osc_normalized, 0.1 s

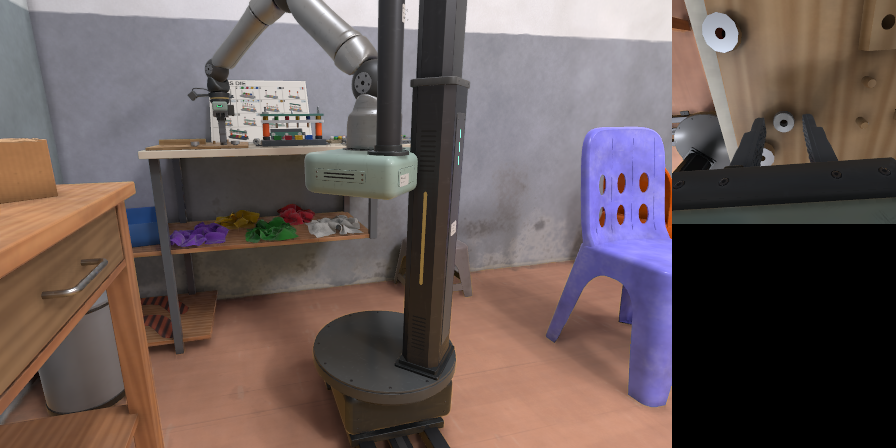R 632 -21 831, -1 0 -100, 72 -70 0, 39. Base. Camera -402 906 876, 51 -82 -26, -85 -52 -1

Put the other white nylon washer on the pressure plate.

[-0.001, -0.003, -0.014, 0.000, 0.000, 0.000, 0.29, 0.000, 0.000, 0.000]
